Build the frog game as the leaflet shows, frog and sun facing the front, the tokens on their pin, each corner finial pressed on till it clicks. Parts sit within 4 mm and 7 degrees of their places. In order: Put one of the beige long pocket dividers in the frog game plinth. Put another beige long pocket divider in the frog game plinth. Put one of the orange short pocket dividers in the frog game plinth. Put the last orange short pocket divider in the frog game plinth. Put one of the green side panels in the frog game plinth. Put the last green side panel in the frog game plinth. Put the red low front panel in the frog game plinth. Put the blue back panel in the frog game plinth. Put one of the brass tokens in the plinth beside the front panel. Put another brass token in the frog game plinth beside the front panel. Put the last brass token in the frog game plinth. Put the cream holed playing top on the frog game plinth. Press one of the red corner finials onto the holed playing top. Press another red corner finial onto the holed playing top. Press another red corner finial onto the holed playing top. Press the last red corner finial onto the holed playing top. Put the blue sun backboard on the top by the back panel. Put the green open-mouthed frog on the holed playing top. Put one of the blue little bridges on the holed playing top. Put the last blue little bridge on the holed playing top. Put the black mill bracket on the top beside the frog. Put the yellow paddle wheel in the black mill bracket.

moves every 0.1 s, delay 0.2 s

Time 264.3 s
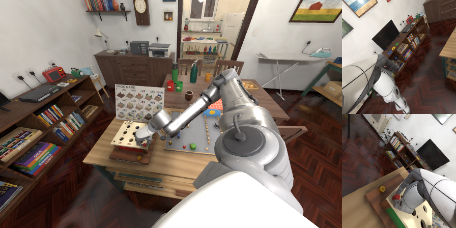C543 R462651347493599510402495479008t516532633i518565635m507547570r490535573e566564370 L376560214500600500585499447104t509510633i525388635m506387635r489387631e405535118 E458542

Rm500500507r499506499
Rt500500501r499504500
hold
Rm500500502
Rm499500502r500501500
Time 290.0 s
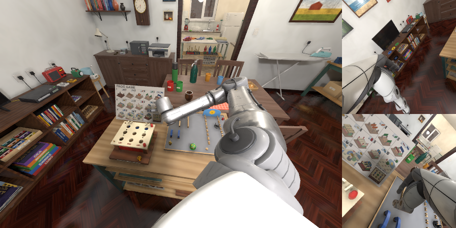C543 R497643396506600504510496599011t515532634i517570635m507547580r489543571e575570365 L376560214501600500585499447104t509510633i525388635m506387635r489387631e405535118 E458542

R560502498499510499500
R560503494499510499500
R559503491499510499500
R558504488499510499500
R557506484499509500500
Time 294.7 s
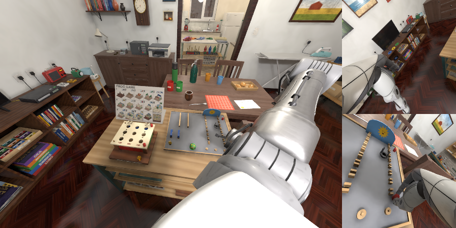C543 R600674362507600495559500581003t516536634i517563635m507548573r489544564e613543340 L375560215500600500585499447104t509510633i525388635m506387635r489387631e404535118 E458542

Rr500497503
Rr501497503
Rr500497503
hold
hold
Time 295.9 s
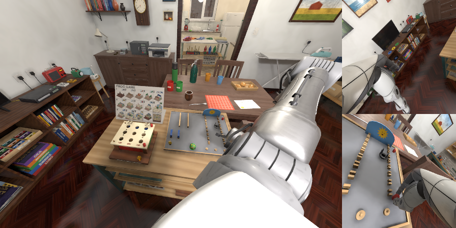C543 R600672362507600495559500581003t516536633i517563635m507548571r489536571e613542340 L375559215500600500585499447104t509510633i525388635m506387635r489387631e404535118 E458542

R500491499
R500496499
R501498499
hold
hold
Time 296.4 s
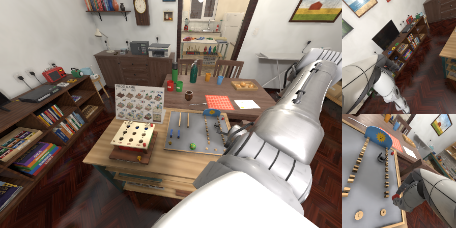C543 R600667362507600495559500581003t516536633i517563635m507548571r489536571e612536339 L375560215500600500585499447104t509510633i525388635m506387635r489387631e404535118 E458542

R496491502
R491482505
R482477512500498500500
R471475519500496500500
R462477524500495500500
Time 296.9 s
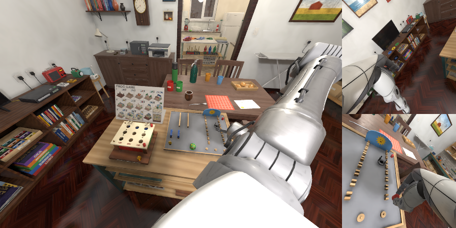C543 R597662364507600495558500581003t516536633i517563635m507548571r489536571e611533338 L375559215500600500585499447104t509510633i525388635m506387635r489387631e403535118 E458542

R456480528500494500500
R452482529501493500500
R450484528501493500500
R449486527501493500500
R449488526501492500500
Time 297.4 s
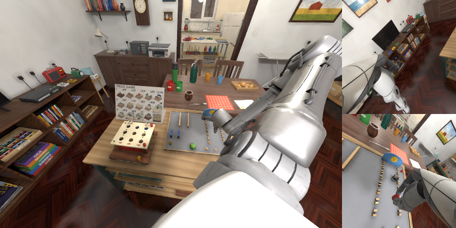C543 R574651378507600496549500587003t516537633i517563635m507548571r489536571e610530339 L375560215500600500585499447104t509510633i525388635m506387635r489387631e404535118 E458542

R448489525501491500500
R448489523501491500500
R447490522501491500500e482527521
R445491521501490500500e476527523
R444491519501490500500e476528522
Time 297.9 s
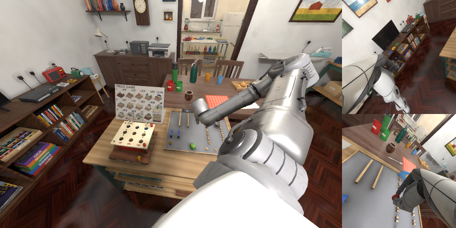C543 R546645392508600498535499594003t516537633i517563635m507548571r489536571e605544347 L376560215500600500585499447104t509510633i525388635m506387635r489387631e404535118 E458542

R445492517501490500500e473528521
R445493515501489500500e470526520
R444494513501489500500e468523519
R443494511502489501500
R443494509502489501500
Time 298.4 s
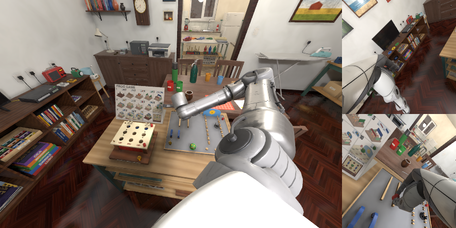C543 R515641401509600500516499599003t516537633i517563635m507548571r489536571e591558359 L376560214500600500585499447104t509510633i525388635m506387635r489387631e404535118 E458542

R442495507501489500500
R442495505501489500500
R442496502501489501500e456512512
R442497500501489501500
R443498498502489501500
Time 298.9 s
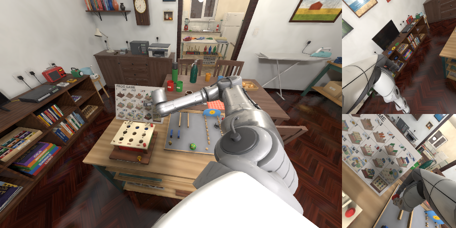C543 R483639405509600503495497600003t516537633i517563635m507548571r489536571e569570368 L376560214500600500585499447104t509510633i525388635m506387635r489387631e404535118 E458542

R443499495501489501500
R443500493501490501500
R445501491501491501500e454510500
R449502489501492501500e456508498
R452503488501493501500e459507496
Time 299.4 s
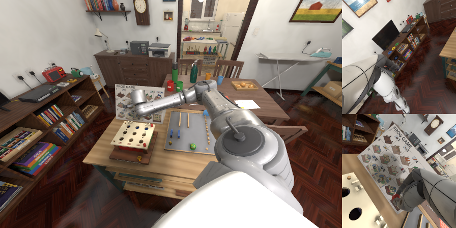C543 R451638403508599506476496597003t516536633i517563635m507548571r489536571e545576371 L376560214500600500585499447104t509510633i525388635m506387635r489387631e405535118 E458542

R458504488501494502500e463506495
R465505489501495502500
R471506490501496501500
R476507491500497501500
R481508492500498501500
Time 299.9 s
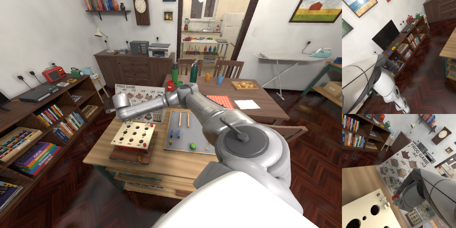C543 R429640398507599508465495594003t516536633i517563635m507548571r489536571e524579368 L376560214500600500585499447104t509510633i525388635m506387635r489387631e405535118 E458542

R487508494
R493507497
R497505499
R500503500
hold
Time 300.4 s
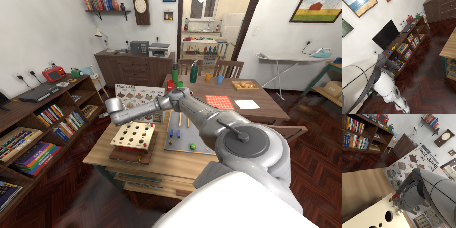C543 R418645394507599508462495592003t516536633i517563635m507548571r489536571e515583365 L376560214501600500585499447104t509510633i525388635m506387635r489387631e405535118 E458542

R502499499
hold
hold
R502501500
R502503500
R502503499
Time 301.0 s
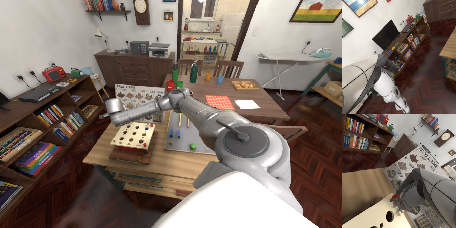C543 R418645394506599508462495592003t516536633i517563635m507548571r489536571e514583365 L376560214501600500585499447104t509510633i525388635m506387635r489387631e405535118 E458542

R501502499
hold
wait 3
R502499500
R503499500
hold
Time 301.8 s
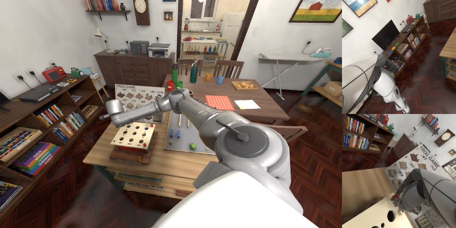C543 R418647394506599508462495592003t516536633i517563635m507548571r489536571e514584365 L376560214501600500585499447104t509510633i525388635m506387635r489387631e405535118 E458542

hold
hold
R501501500
R502502500
R502503500
R501503500
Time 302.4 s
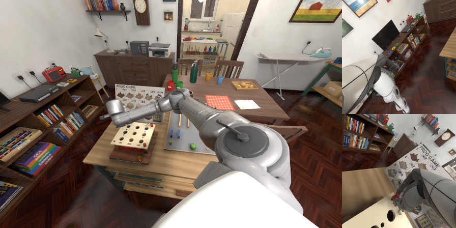C543 R419647394506599508462495592003t516536633i517563635m507548571r489536571e514584365 L376560214501600500585499447104t509510633i525388635m506387635r489387631e405535118 E458542

R501502500
R502501500
R502501500
hold
hold
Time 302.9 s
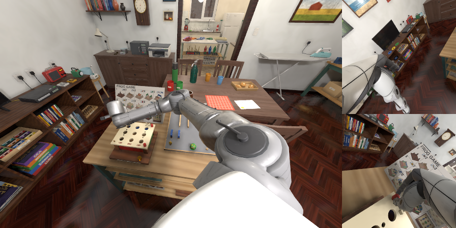C543 R419649394506599508462495592003t516537633i517563635m507548571r489536571e514585364 L376560214501600500585499447104t509510633i525388635m506387635r489387631e405535118 E458542

R502497500
R502493500e498493502
R501492500
R501493500
hold
hold
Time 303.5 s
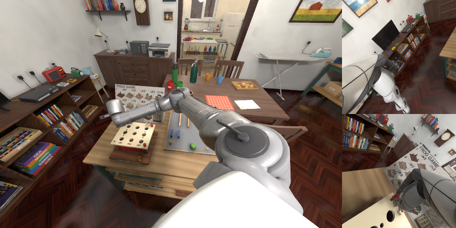C543 R419647394506599508462495592003t516537633i517563635m507548571r489536571e515583365 L376560214501600500585499447104t509510633i525388635m506387635r489387631e405535118 E458542

hold
R501501499500500499500
R501502499
hold
hold
hold
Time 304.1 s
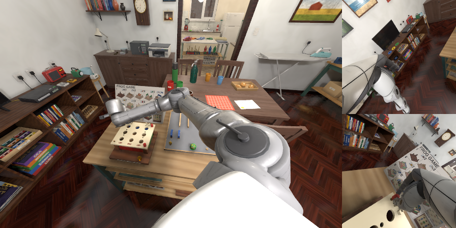C543 R419647394507599508462495592003t516537633i517563635m507548571r489536571e514583365 L376560214501600500585499447104t509510633i525388635m506387635r489387631e405535118 E458542

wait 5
R501501500
R501503500
R501504500
R502503500
R502502500
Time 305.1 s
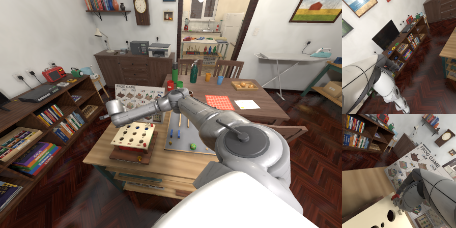C543 R418648394507599508462495592003t516537633i517563635m507548571r489536571e514584365 L376560214501600500585499447104t509510633i525388635m506387635r489387631e405535118 E458542

R502501500
R501501499
hold
hold
R502499500
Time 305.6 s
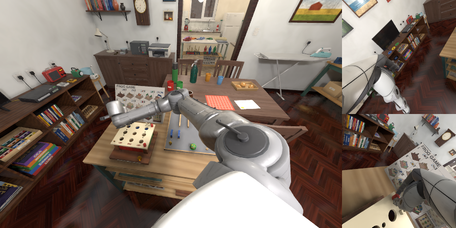C543 R418649394507599508462495592003t516537633i517563635m507548571r489536571e514584364 L376560214501600500585499447104t509510633i525388635m506387635r489387631e405535118 E458542

hold
R502500500
R502502500
R501503500
R501503499
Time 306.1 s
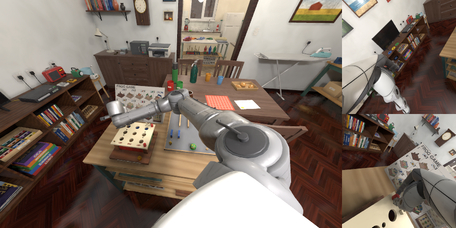C543 R419649394507599508462495592003t516537633i517563635m507548571r489536571e514585364 L376560214501600500585499447104t509510633i525388635m506387635r489387631e405535118 E458542

R502503499
R502504500
R502506500
R502507500
R502510500
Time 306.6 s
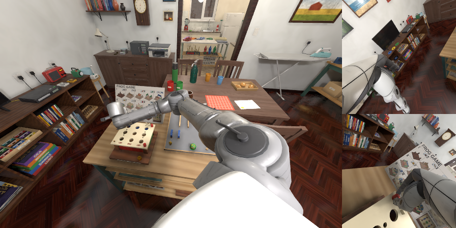C543 R418651394507599508462495592003t516537633i517563635m507548571r489536571e513586364 L376560214500600500585500447104t509510633i525388635m506387635r489387631e405535118 E458542

R502512500
hold
hold
R502507499
R502503499
R502501500
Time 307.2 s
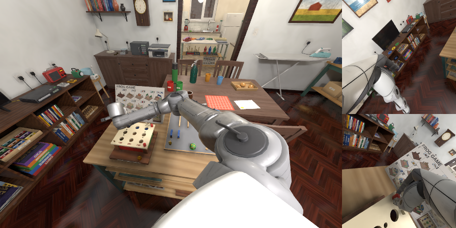C543 R418651395507599509462495592003t516537633i517563635m507548571r489536571e513586364 L376560215500600500585500447104t509510633i525388635m506387635r489387631e404535119 E458542

R502499499
R502497499
R502496499
hold
hold
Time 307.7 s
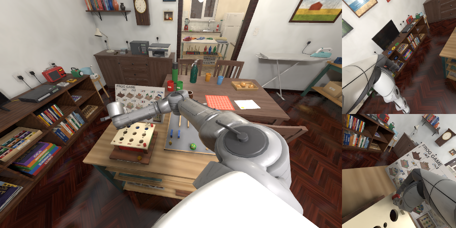C543 R419651394507599508462495592003t516537633i517563635m507548571r489536571e514586364 L376560214501600500585499447104t509510633i525388635m506387635r489387631e405535118 E458542

Rt504519493i504481492r500499501
Rt500499500i500499500r500500499
Ri499500500r500500499
Rt500499500i499500500r500501500
Ri500499499
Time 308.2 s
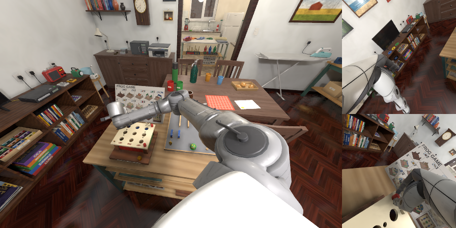C543 R419650394507599508462495593005t516536633i518566636m507548571r489536571e514586364 L376560214501600500585499447104t509510633i525388635m506387635r489387631e405535117 E458542

Rt500499500i500499499
Rt499495500i499503499m500500501
Rt499493500i499506499m500499503r500503500
Rt499495501i499507500m500498504r500505500
Ri500503501m500498505r500505500
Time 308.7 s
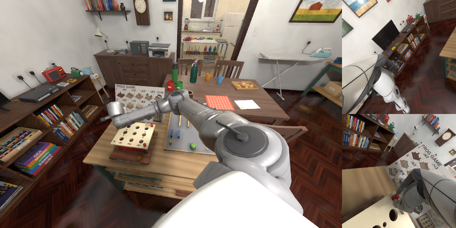C543 R419650394507599508462495592010t516532633i517568635m507547571r489537571e514586364 L376560214501600500585499447104t509510633i525388635m506387635r489387631e405535118 E458542

hold
Ri500499500
Rm500501502r500501501
hold
Rm500501502r500501500
R505496501t500499500i500501500
R512489502m499501502
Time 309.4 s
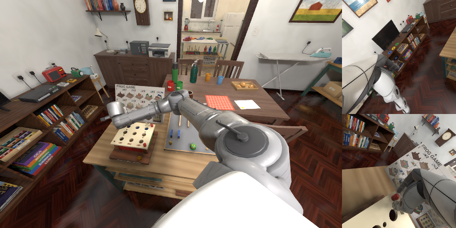C543 R419650394507599508462495592015t515528634i516573635m507546578r489543572e514586364 L376560214501600500585499447104t509510633i525388635m506387635r489387631e405535118 E458542

R525485504500501500500e520490509
R538486506500503500500e532488511
R549488508500504500500e541490510
R557490510499505500500e547491508
R561492511498506499500e550489506
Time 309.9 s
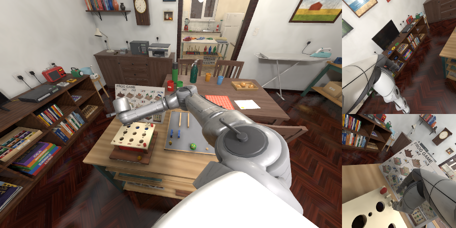C543 R431644396507599509465494593017t515527634i517574636m506547580r489544571e523582368 L376560214501600500585499447104t509510633i525388635m506387635r489387631e405535118 E458542

R562494510498507499500e550488503
R562495510499507500500e550486500
R562496511499507499500
R562498511499507499500
R562499510499507500500
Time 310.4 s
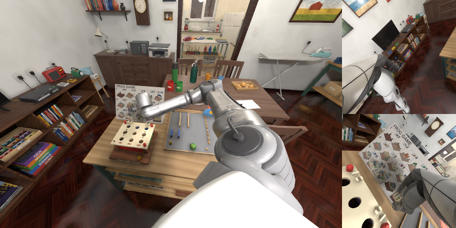C543 R463641402508600506476496597017t515527634i517574636m506547580r489544571e551575370 L376560214501600500585499447104t509510633i525388635m506387635r489387631e405535118 E458542

R561499510499506500500
R561499510498506499500e542476488
R562499510499507499500
R561500510499506500500
R560501510499506500500
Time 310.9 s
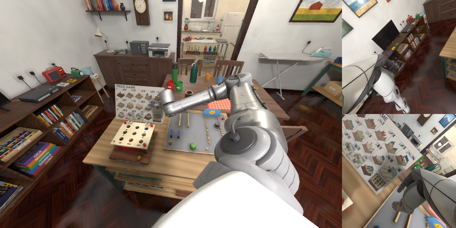C543 R496640408509600504488498599017t515527634i517574636m506547580r489544571e577566365 L376560214501600500585499447104t509510633i525388635m506387635r489387631e404535118 E458542

R560501510499506500500
R561502510500505500500
R561503510500505500500
R560504509499505500500
R561504509499504500500
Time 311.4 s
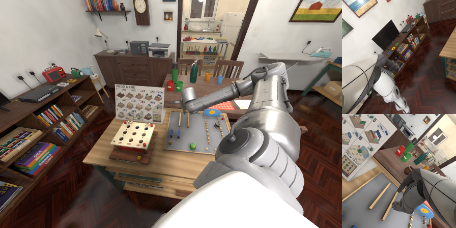C543 R528641414509600502498498600017t515527634i517574636m506547580r489544571e596552355 L376560214501600500585499447104t509510633i525388635m506387635r489387631e404535118 E458542

R561504510500503500500
R560505510500503500500
R560507509500503500500
R560508509500503500500
R559509509500503500500
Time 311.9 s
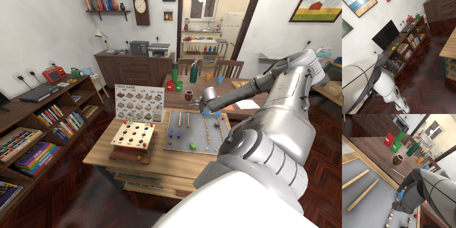C543 R561645421508600500505500600017t515527634i517574636m506547580r489544571e606541346 L376560214500600500585499447104t509510633i525388635m506387635r489387631e404535118 E458542

R559511509
R558513510501502500500
R558516509
R553519508
R545521507
